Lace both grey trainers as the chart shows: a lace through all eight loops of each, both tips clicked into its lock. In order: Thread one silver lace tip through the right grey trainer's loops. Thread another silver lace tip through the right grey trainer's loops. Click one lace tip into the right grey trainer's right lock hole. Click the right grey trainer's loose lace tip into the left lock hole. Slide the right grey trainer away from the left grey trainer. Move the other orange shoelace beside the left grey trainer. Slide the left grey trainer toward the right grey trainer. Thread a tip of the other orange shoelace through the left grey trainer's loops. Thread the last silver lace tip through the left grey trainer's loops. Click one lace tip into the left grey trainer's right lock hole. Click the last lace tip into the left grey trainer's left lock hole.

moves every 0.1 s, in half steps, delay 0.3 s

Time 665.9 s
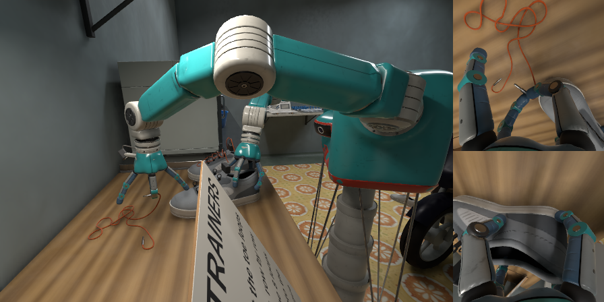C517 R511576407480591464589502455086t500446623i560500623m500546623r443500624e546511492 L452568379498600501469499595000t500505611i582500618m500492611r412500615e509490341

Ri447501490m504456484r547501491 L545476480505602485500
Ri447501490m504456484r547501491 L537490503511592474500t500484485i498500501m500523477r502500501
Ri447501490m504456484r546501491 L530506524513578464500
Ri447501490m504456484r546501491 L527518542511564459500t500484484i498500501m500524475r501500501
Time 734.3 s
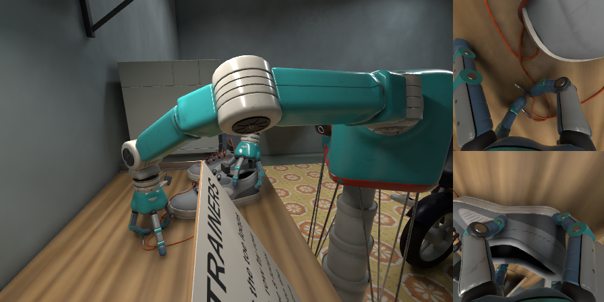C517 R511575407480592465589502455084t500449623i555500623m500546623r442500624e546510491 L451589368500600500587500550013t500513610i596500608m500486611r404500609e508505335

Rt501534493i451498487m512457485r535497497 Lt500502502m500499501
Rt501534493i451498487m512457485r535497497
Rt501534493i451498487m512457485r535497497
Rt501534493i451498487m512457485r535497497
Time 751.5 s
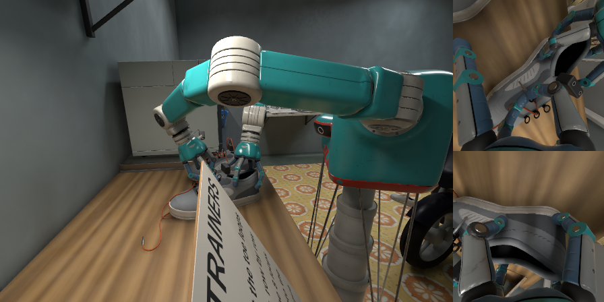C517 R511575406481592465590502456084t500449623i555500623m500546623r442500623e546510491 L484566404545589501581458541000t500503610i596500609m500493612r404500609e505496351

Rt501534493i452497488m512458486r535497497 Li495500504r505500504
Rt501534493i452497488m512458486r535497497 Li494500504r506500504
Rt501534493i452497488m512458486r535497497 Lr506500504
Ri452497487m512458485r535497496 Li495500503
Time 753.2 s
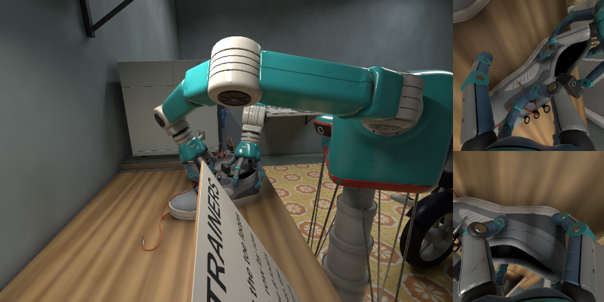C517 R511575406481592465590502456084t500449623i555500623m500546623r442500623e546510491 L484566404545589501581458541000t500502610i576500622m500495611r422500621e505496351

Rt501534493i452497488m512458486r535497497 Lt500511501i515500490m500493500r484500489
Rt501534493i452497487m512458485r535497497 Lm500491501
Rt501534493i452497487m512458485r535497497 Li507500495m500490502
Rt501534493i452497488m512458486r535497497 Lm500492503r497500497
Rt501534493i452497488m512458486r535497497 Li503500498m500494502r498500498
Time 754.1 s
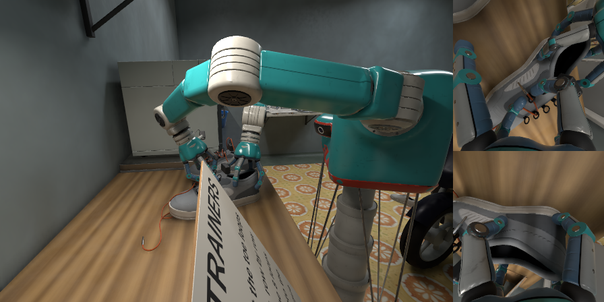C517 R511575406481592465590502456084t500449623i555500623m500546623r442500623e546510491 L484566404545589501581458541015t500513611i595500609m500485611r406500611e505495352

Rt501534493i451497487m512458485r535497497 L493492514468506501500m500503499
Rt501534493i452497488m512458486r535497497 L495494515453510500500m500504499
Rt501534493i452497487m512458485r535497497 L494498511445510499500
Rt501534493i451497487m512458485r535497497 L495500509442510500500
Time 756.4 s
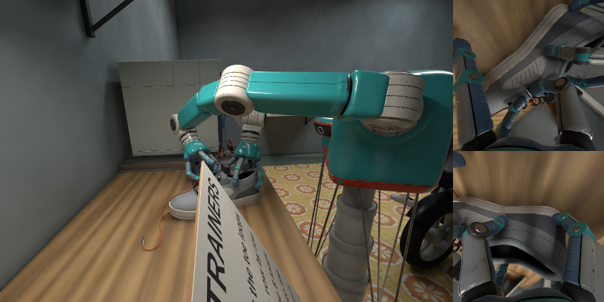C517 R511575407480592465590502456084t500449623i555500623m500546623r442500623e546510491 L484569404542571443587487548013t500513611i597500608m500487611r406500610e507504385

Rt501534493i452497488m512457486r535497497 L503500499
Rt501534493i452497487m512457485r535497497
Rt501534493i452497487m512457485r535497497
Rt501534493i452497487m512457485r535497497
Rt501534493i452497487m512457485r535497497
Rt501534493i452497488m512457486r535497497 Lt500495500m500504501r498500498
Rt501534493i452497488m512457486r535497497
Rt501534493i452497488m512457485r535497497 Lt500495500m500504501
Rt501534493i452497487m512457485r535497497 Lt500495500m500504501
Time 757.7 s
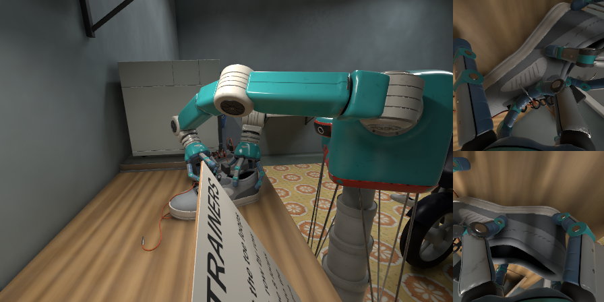C517 R511575406481592465590502456084t500449623i555500623m500546623r442500623e546510491 L485570404542571443587487548003t500508611i597500608m500492611r406500611e506504384

Rt501534493i452497487m512457485r535497497 Li493500505m500520481r504500503
Rt501534493i452497487m512457485r535497497 Lt500486488i494500505m500521481r503500502
Rt501534493i452497487m512457485r535497497 L500496500t500490492i495500504m500516488r503500502
Rt501534493i452497488m512457485r535497497 L497492503t500493496i494500504m500511493r502500501
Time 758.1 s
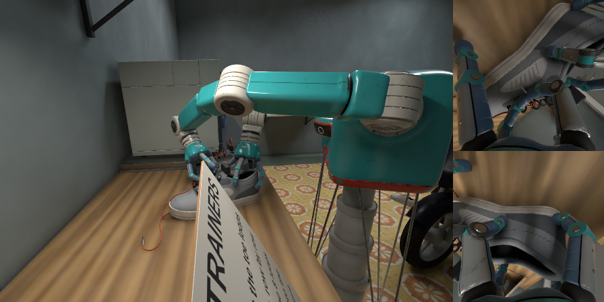C517 R511575406481592465590502456084t500449623i555500623m500546623r442500623e546510491 L485570404542571443587487548000t500506610i594500611m500493610r410500614e506504384

Rt501534493i452497488m512457485r535497497 L495488507504500501500t500493495
Rt501534493i451497487m512457485r535497497 L497488508513498505500m500511492
Rt501534493i450497486m512457485r535497497 L497488508523496506500i496500502e496466471
Rt501534493i451497487m512457485r535497497 L497488508527496508500i495500502e494466464
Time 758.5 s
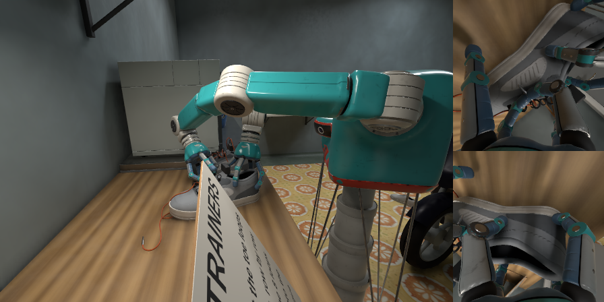C517 R511575406481592465590502456084t500449623i555500623m500546623r442500623e546510491 L484570404542571443587487548000t500506611i585500617m500493610r418500620e506504384

Rt501534493i452497488m512457485r535497497 L497490508529498508500
Rt501534493i452497488m512457485r535497497 L499490504536498507500i495500502m500512491
Rt501534493i451497486m512457485r535497497 L499488502540496506500
Rt501534493i451497486m512457485r535497497 L499486502542496507500
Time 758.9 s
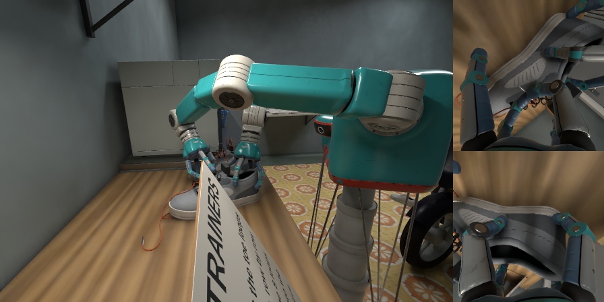C517 R511575407480592465590502456084t500449623i555500623m500546623r442500623e546510491 L483568406539581456587484547000t500506611i580500620m500493611r420500621e505498376

Rt501534493i452497488m512457485r535497497 L499488502538496507500
Rt501534493i452497487m512457485r535497497 L500492500522498504500
Rt501534493i452497487m512457485r535497497
Rt501534493i452497488m512457485r535497497
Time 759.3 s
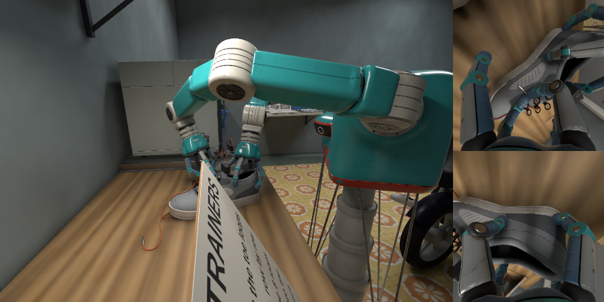C517 R511575406480592465590502456084t500449623i555500623m500546623r442500623e546510491 L483566408536591479587476544000t500506611i576500621m500493611r420500621e505493364

Rt501534493i451497486m512457485r535497497
Rt501534493i451497486m512457485r535497497
Rt501534493i452497487m512457485r535497497
Rt501534493i452497487m512457485r535497497 L499496502501500503500
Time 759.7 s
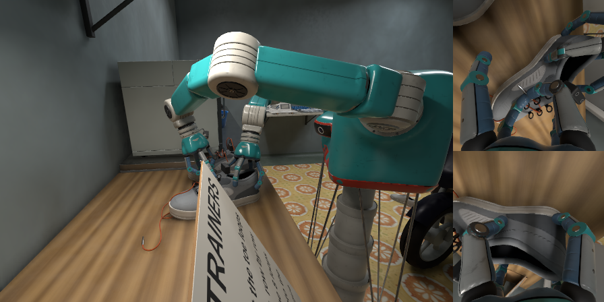C517 R511575406481592465590502456084t500449623i555500623m500546623r442500623e546510491 L483565408535593488587473542000t500506611i576500621m500493611r420500621e505493359

Rt501534493i451497487m512457485r535497497 L497488509507500509500
Rt501534493i452497487m512457485r535497497 L492476523515500516500
Rt501534493i451497487m512457485r535497497 L486460540527500527500
Rt501534493i452497487m512457485r535497497 L481446553535500538500e517454466
Rt501534493i451497487m512457485r535497497 L480432555540498548500
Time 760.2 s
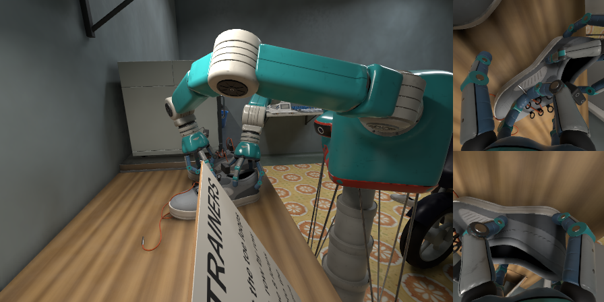C517 R511575406481592465590502456084t500449623i555500623m500546623r442500623e546510491 L482564409530595492588475541000t500506611i576500621m500493611r420500621e505492358

Rt501534493i451497487m512457485r535497497 L485422548542494555500t500492494m500514489
Rt501534493i451497487m512457485r535497497 L488408538545486565500t500493495i499500501m500512491
Rt501534493i452497487m512457485r535497497 L494394530545482569500t500492494m500514489
Rt501534493i452497487m512457485r535497497 L497388525541482562500t500493494m500512490
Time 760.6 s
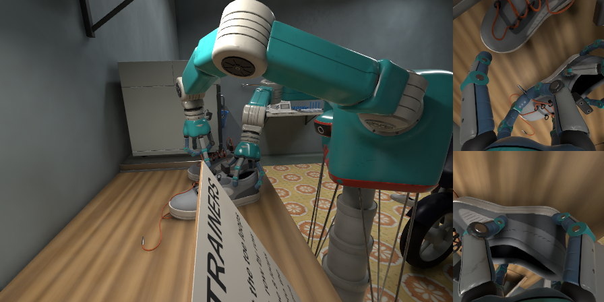C517 R511575407480592465590502456084t500449623i555500623m500546623r442500623e546510491 L477553421501599517592493538000t500506611i576500621m500493611r420500621e509483351

Rt501534493i451497487m512457485r535497497 L497388525535484551500e537454473
Rt501534493i451497487m512457485r535497497 L496390524527486537500e530462487
Rt501534493i452497487m512457485r535497497 L493396521523484525500t500493495e522470497
Rt501534493i452497487m512457485r535497497 L488412515521476514500e516474510
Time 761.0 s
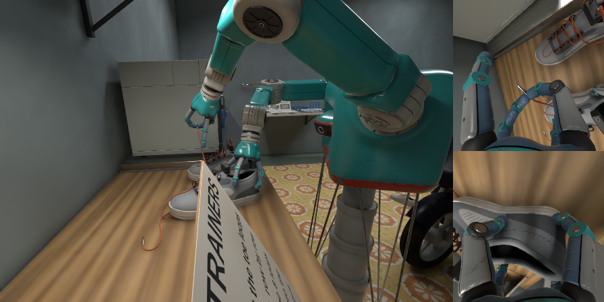C517 R511575406480592465590502456084t500449623i555500623m500546623r442500623e546510491 L475530427454579542583521551000t500506611i575500622m500493611r420500621e518470339

Rt501534493i451497486m512457485r535497497 L484440509519462500500
Rt501534493i452497487m512457485r535497497 L482492498520438480500
Rt501534493i452497487m512457485r535497497 L477536487522420463500
Rt501534493i451497487m512457485r535497497 L471562479523408455500e476510566
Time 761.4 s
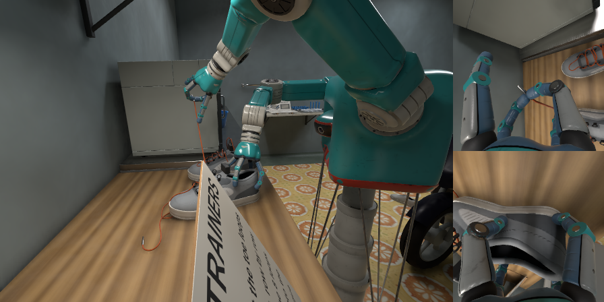C517 R511575406480592465590502456084t500449623i555500623m500546623r442500623e546510491 L472509432435562543567522571000t500506611i575500622m500493611r420500621e523462340

Rt501534493i451497487m512457485r535497497 L471572475524402451500e474518567
Rt501534493i452497487m512457485r535497497 L472576473525400449500e469532561
Rt501534493i451497486m512457485r535497497 L470576472525398447500e466544554
Rt501534493i452497487m512457485r535497497 L470576472525400447500m500513489
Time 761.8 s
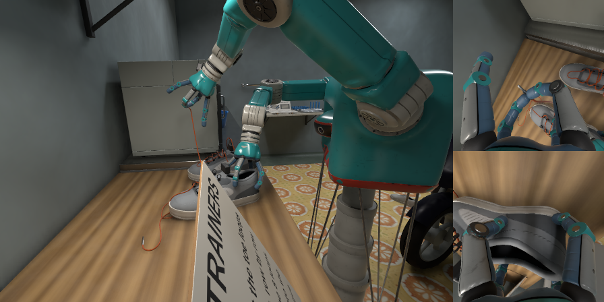C517 R511575407480592465590502456084t500449623i555500623m500546623r442500623e546510491 L466521427439579512512494599000t500506611i575500622m500493611r420500621e518464353

Rt501534493i451497487m512457485r535497497 L470576472524402451500t500492494m500514488
Rt501534493i451497487m512457485r535497497 L468576469523404453500t500490492m500516485
Rt501534493i452497487m512457485r535497497 L467574462521406459500t500489490m500518482
Rt501534493i452497487m512457485r535497497 L461572450517410470500t500487489m500520480
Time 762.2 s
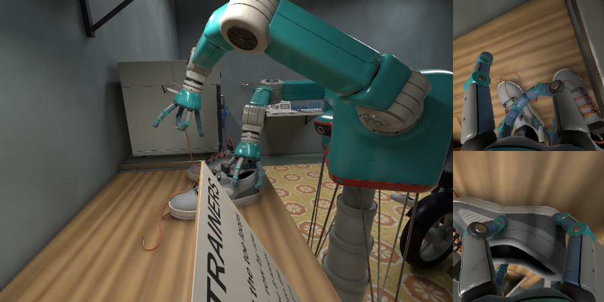C517 R511575407480592465590502456084t500449623i555500623m500546623r442500623e547510491 L460538421473596495438487578000t500506611i575500622m500493611r420500621e511475362

Rt501534493i451498487m512457485r535497497 L457570438512414483500t500486487m500522476
Rt501534493i452497487m512457485r535497497 L455566431506422496500t500485486m500523474
Rt501534493i452497487m512457485r535497497 L456564427502430501500t500488489m500521479
Rt501534493i452497487m512457485r535497497 L464566430499446502500t500492493i498500500m500516485
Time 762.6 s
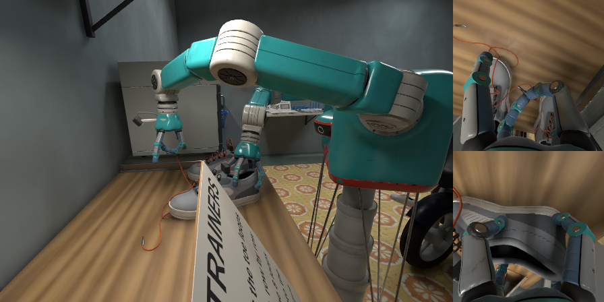C517 R511575406481592465590502456084t500449623i555500623m500546623r442500623e546510491 L453554411500600499402500520000t500505610i575500622m500493610r420500621e506490364

Rt501534493i451498486m512457485r535497497 L474564437499462502500t500495497m500511491
Rt501534493i451498487m512457485r535497497 L487548455499480502500t500498499i502500499m500508494r495500497
Rt501534493i452497487m512457485r535497497 L496530471t500499500i507500497m500505496r493500495
Rt501534493i452497488m512457485r535497497 L500512487t500498499i509500496m500506495r492500494
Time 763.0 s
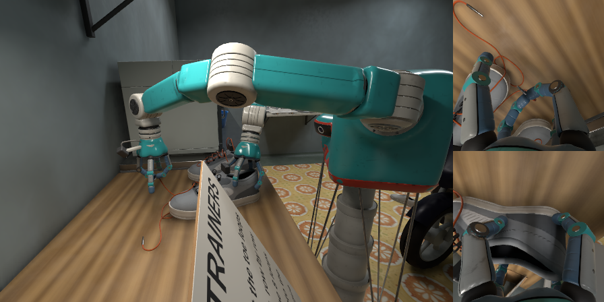C517 R511575406480592465590502456084t500449623i555500623m500546623r442500623e546510491 L445567398500600500402500481000t500505610i574500622m500493611r420500621e504497360

Rt501534493i451498486m512457485r535497497 Lt500497498i508500496r493500495
Rt501534493i452498487m512457485r535497497 Lm500508494
Rt501534493i451498487m512457485r535497497 Lt500495497i502500499m500509493r496500497
Rt501534493i451498487m512457485r535497497
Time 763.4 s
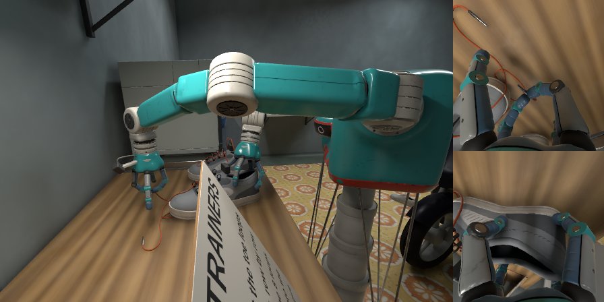C517 R511575406480592465590502456084t500449623i555500623m500546623r442500623e546510491 L444574393500600499403499476000t500506611i582500619m500493611r415500618e504501357

Rt501534493i452498487m512457485r535497497 L500498500501500498500t500494496i498500501m500511491
Rt501534493i452498487m512457485r535497497 L502496501i497500502r499500499
Rt501534493i451498487m512457485r535497497 L502496501t500493495i496500502m500512490
Rt501534493i452498487m512457485r535497497 Li496500502m500513489r499500499
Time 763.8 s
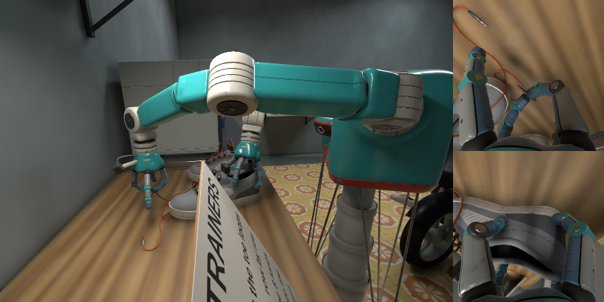C517 R511575406480592465590502456084t500449623i555500623m500546623r442500623e546510491 L444573393500600500403500476000t500506611i583500618m500493611r414500617e504501357

Rt501534493i451498487m512457485r535497497
Rt501534493i452498487m512457485r535497497 Li497500502m500514489r498500499
Rt501534493i452498487m512457485r535497497
Rt501534493i451498487m512457485r535497497 L502508501
Rt501534493i451498487m512457485r535497497 L502524501
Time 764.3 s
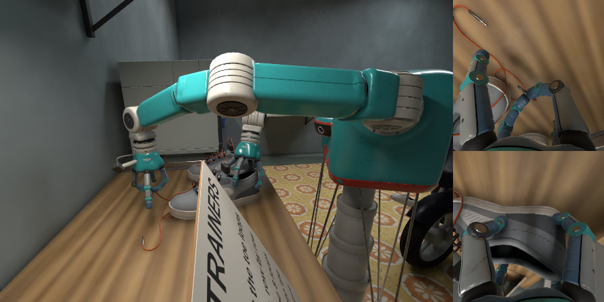C517 R511575406480592465590502456084t500449623i555500623m500546623r442500623e546510491 L444573393500600500403500476000t500506611i579500620m500493611r418500619e504501357

Rt501534493i452498487m512457485r535497497 L501544498
Rt501534493i452498487m512457485r535497497 L501556498
Rt501534493i451498487m512457485r535497497 L500550500
Rt501534493i451498487m512457485r535497497 L502532501m500512489
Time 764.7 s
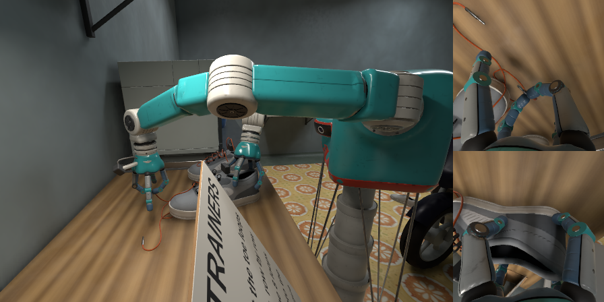C517 R511575406480592465590502456084t500449623i555500623m500546623r442500623e546510491 L444577393500600500403500476000t500506611i577500622m500493611r415500618e503504358

Rt501534493i452498487m512457485r535497497 L503514499t500497498m500506496
Rt501534493i451498487m512457485r535497497 L501504498t500501500m500499500
Rt501534493i451498487m512457485r535497497 Lt500502500m500498500
Rt501534493i451498487m512457485r535497497 Lt500503500m500497500
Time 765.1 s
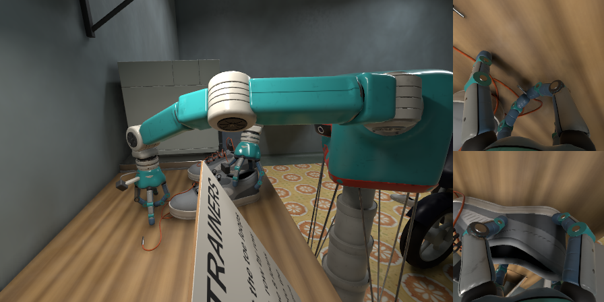C517 R511575407481592465590502456084t500449623i555500623m500546623r442500623e546510491 L444586393500600500403500476000t500506611i577500622m500493611r415500618e503509360

Rt501534493i451498487m512457485r535497497 Lt500504500m500496500
Rt501534493i452498487m512457485r535497497 Lt500506500i507500496m500494500r496500497
Rt501534493i452498487m512457485r535497497 Li510500494r495500496
Rt501534493i452498487m512457485r535497497 Li517500488m500497500r496500497
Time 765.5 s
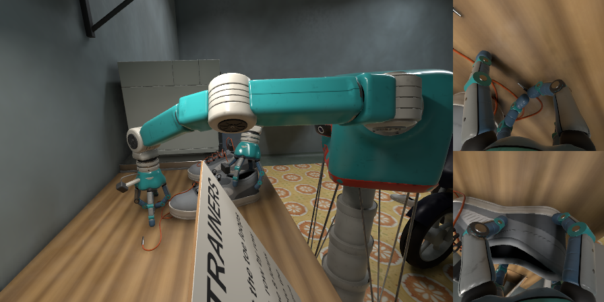C517 R511575407480592465590502456084t500449623i555500623m500546623r442500623e546510491 L444587393500600499403500476003t500508611i577500622m500492611r415500618e503509360

Rt501534493i452498487m512457485r535497497 Lr491500493
Rt501534493i451498487m512457485r535497497 Li509500493
Rt501534493i451498487m512457485r535497497 L501502503r494500495
Rt501534493i452498487m512457485r535497497 L500508506r497500497
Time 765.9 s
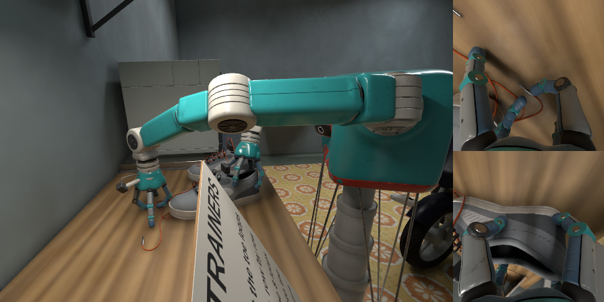C517 R511575406481592465590502456084t500449623i555500623m500546623r442500623e546510491 L444587393500600499403500476014t500513611i590500614m500486611r413500616e503509360

Rt501534493i452498487m512457485r535497497 L499510508i501500499r497500497
Rt501534493i452498487m512457485r535497497 L501508504
Rt501534493i451498487m512457485r535497497
Rt501534493i451498486m512457485r535497497 Lt500501500
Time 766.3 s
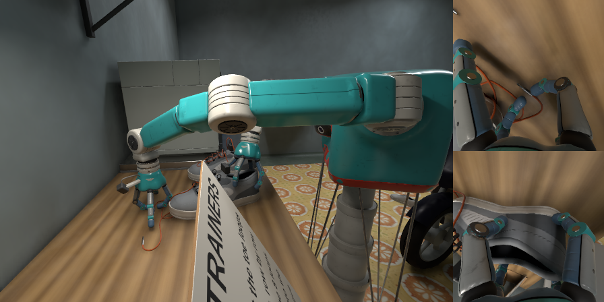C517 R511575406480592465590502456084t500449623i555500623m500546623r442500623e546510491 L444588394500600500403500476014t500514611i596500609m500486611r406500611e503511361

Rt501534493i452498487m512457485r535497497 L501504498
Rt501534493i452498487m512457485r535497497
Rt501534493i451498486m512457485r535497497 L501502498t500501501
Rt501534493i451498487m512457485r535497497
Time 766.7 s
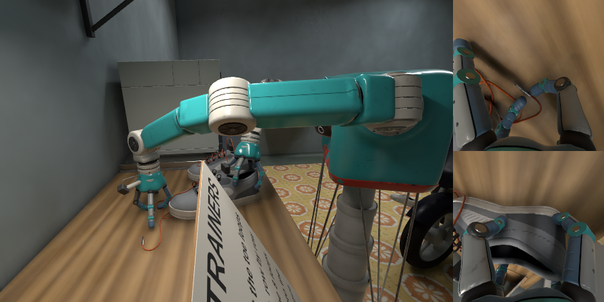C517 R511575407480592465590502456084t500449623i555500623m500546623r442500623e546510491 L444589394500600500403500476014t500513611i596500608m500486611r404500608e503511361

Rt501534493i452498487m512457485r535497497 Lm500500501
Rt501534493i452498487m512457485r535497497
Rt501534493i451498487m512457485r535497497 Lm500500502
Rt501534493i451498487m512457485r535497497 Lt500497501m500503501
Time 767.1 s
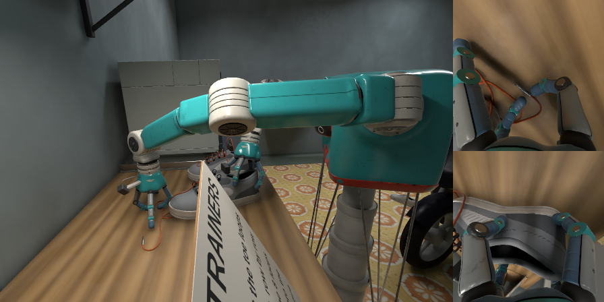C517 R511575407480592465590502456084t500449623i555500623m500546623r442500623e546510491 L444589394500600500403500476014t500514610i596500608m500486610r404500608e503511361

Rt501534493i451498487m512457485r535497497 Lt500496501m500504501
Rt501534493i452498487m512457485r535497497 Lt500495500m500505500
Rt501533493i452498487m512457485r535497497 Lt500495500m500505500
Rt501533493i452498487m512457485r535497497 Lt500495500m500505500
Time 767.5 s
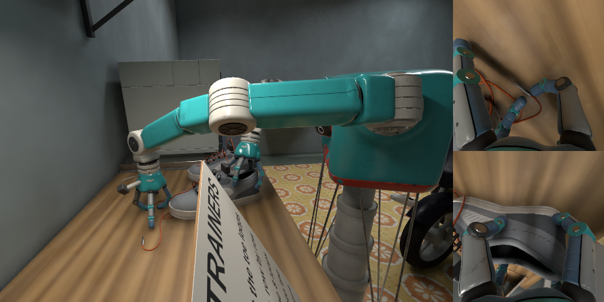C517 R511575407480592465590502456084t500449623i555500623m500546623r442500623e546510491 L443589394500600500403500476011t500512611i596500608m500488611r404500608e503511361

Rt501534493i452498487m512457485r535497497 Lt500496501m500504501
Rt501534493i451498487m512457485r535497497 Lt500497498m500505497r501500501
Rt501534493i451498487m512457485r535497497 Lt500496497i498500502m500506496r503500502
Rt501533493i452498487m512457485r535497497 Li496500503m500507496r503500503
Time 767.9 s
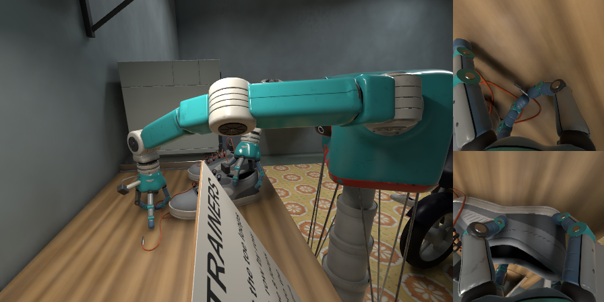C517 R511575406480592465590502456084t500449623i555500623m500546623r442500623e546510491 L443589394500600500403500476001t500507611i596500608m500492611r404500608e503511361

Rt501533493i452498487m512457485r535497497 L503498499i496500504r503500503
Rt501534493i451498487m512457485r535497497 L503492499r503500503
Rt501534493i452498487m512457485r535497497 L501488498i498500502r502500501
Rt501534493i452498487m512457485r535497497 L501482498i499500500m500507495
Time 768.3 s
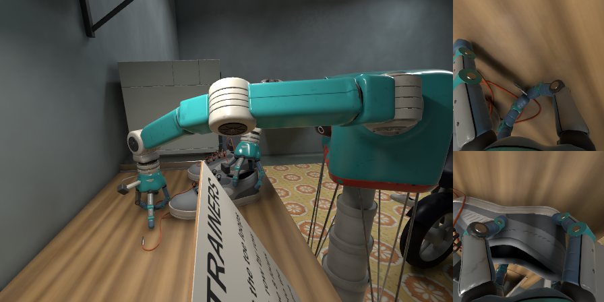C517 R511575407480592465590502456084t500449623i555500623m500546623r442500623e546510491 L443589394500600500403500476000t500506611i595500610m500493611r406500610e503511361

Rt501533493i451498487m512457485r535497497 L500474500t500495496m500508494
Rt501534493i452498487m512457485r535497497 L500468500e503474497
Rt501534493i452498487m512457485r535497497 L502464501t500494495m500509493r497500498
Rt501534493i452498487m512457485r535497497 L502466501
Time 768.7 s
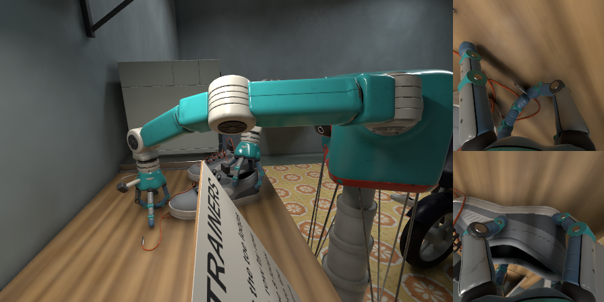C517 R511575406481592465590502456084t500449623i555500623m500546623r442500623e546510491 L444587394500600500403500476000t500506611i592500612m500493612r409500613e503510361

Rt501533493i451498486m512457485r535497497 L501478498t500493495i503500498m500511492r498500498
Rt501533493i452498487m512457485r535497497 L501490498
Rt501534493i452498487m512457485r535497497 Lt500492493i502500498m500512490
Rt501534493i452498487m512457485r535497497 Lt500491493m500513489r499500499
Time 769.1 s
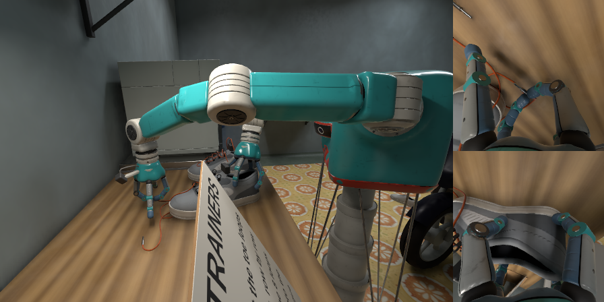C517 R511575406480592465590502456084t500449623i555500623m500546623r442500623e546510491 L444580394500600500403500476000t500506611i589500615m500493611r410500614e503505360

Rt501534493i452498487m512457485r535497497 L502494501
Rt501533493i451498487m512457485r535497497 L502482501t500490492i501500499m500515488
Rt501533493i452498487m512457485r535497497 L504466501500498500500
Rt501534493i452498487m512457485r535497497 L506438502500496500500t500489491m500516486r497500498
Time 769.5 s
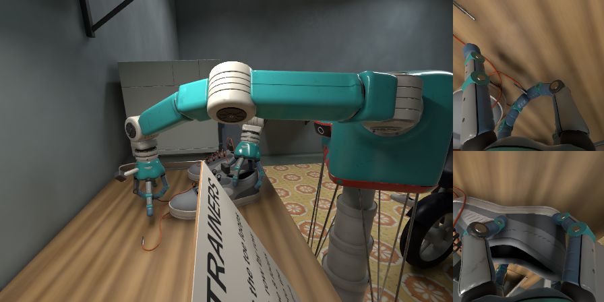C517 R511575406480592465590502456084t500449623i555500623m500546623r442500623e546510491 L444579394500600500403500476000t500506611i589500615m500493612r413500616e503504360

Rt501534493i452498487m512457485r535497497 L509416503500494500500i502500498m500517485r498500498
Rt501534493i452498487m512457485r535497497 L519406507503492497500
Rt501533493i451498487m512457485r535497497 L531412513506492489500t500488490m500519484r499500499
Rt501533493i451498486m512457485r535497497 L552438521510492478500t500488489i503500498m500519483r504500502
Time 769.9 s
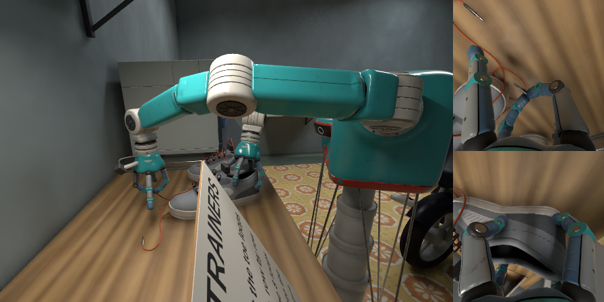C517 R511575406481592465590502456084t500449623i555500623m500546623r442500623e546510491 L444570395500600500403500474000t500506611i586500616m500493611r413500616e504497358

Rt501534493i452498487m512457485r535497497 L571464532515494469500t500487488i503500498m500520482r505500503
Rt501534493i452498487m512457485r535497497 L588480538520494463500m500520481r506500503
Rt501533493i452498487m512457485r535497497 L595490538523492459500t500486487i501500499m500521480r505500503
Rt501533493i451498486m512457485r535497497 L594500530525490460500
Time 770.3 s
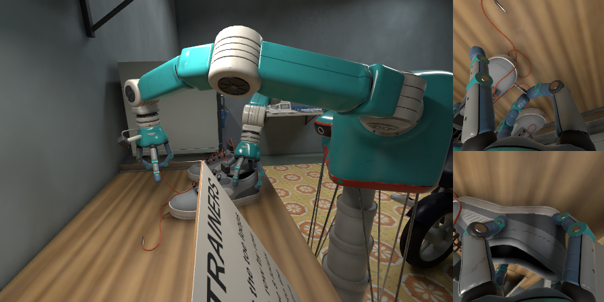C517 R511575407480592465590502456084t500449623i555500623m500546623r442500623e546510491 L451555398508600504405509469000t500505611i585500617m500493612r412500615e506490355

Rt501534493i452498487m512457485r535497497 L584508515527488465500t500485486m500522478r503500502
Rt501534493i452498487m512457485r535497497 L573520497530486470500i497500502m500523478e512520430
Rt501533493i452498487m512457485r535497497 L563526484532484475500t500484485i496500503m500523477r502500501e517522423
Rt501533493i451498487m512457485r535497497 L545522482525486484500i496500503m500524476r502500501
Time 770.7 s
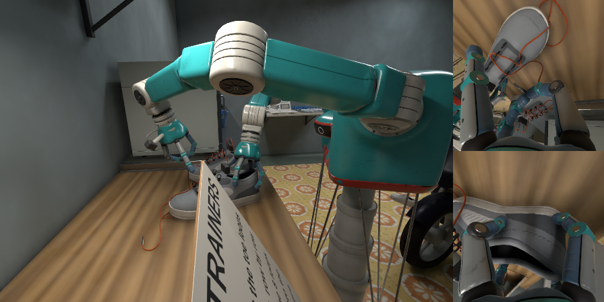C517 R511575407480592465590502456084t500449623i555500623m500546623r442500623e546510491 L473553406537590523415543468000t500505611i587500616m500493612r419500619e507492345

Rt501533493i451498487m512457485r535497497 L529516485517490489500t500483484i498500501m500525475r502500501
Rt501534493i453498488m512457485r535497497 L515508495508494495500t500483483i501500499m500525474r502500501
Rt501534493i452498487m512457485r535497497 Lm500526473r502500501
Rt501533493i452498487m512457485r535497497
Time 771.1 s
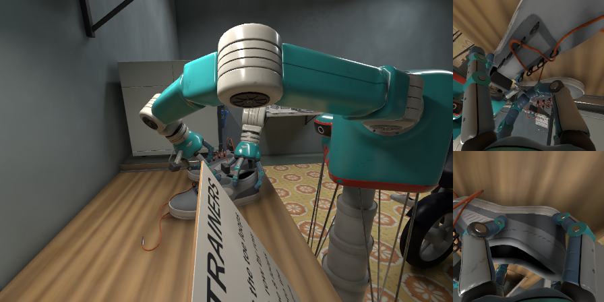C517 R511575406480592465590502456084t500449623i555500623m500546623r442500623e546510491 L485558404546577544426561471000t500505612i584500618m500493612r421500620e510496332

Rt501533493i451498486m512457485r535497497 L501498498
Rt501533493i451498487m512457485r535497497
Rt501534493i452498487m512457485r535497497
Rt501534493i452498487m512457485r535497497 L501498498
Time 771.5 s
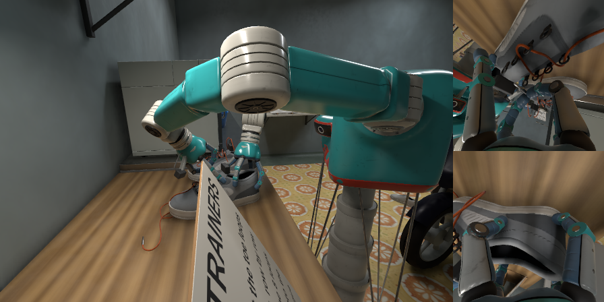C517 R511575406480592465590502456084t500449623i555500623m500546623r442500623e546510491 L486558404547575547428563471000t500506612i582500620m500493612r423500621e511496331

Rt501533493i452498487m512457485r535497497
Rt501533493i451498487m512457485r535497497
Rt501533493i452498487m512457485r535497497
Rt501533493i452498487m512457485r535497497
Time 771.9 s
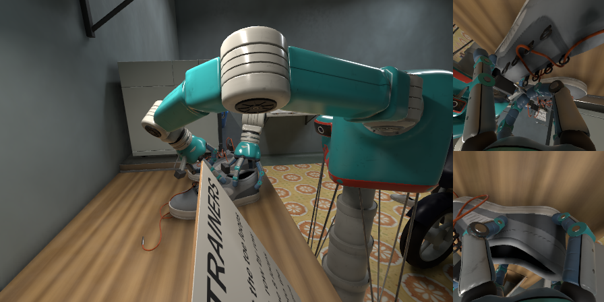C517 R511575406480592465590502456084t500449623i555500623m500546623r442500623e546510491 L486559404547575547428563471000t500506612i582500620m500493612r423500621e511496331

Rt501533493i452498487m512457485r535497497
Rt501534493i452498487m512457485r535497497
Rt501534493i452498487m512457485r535497497 L503498499
Rt501533493i452498487m512457485r535497497 L506500496502500501500
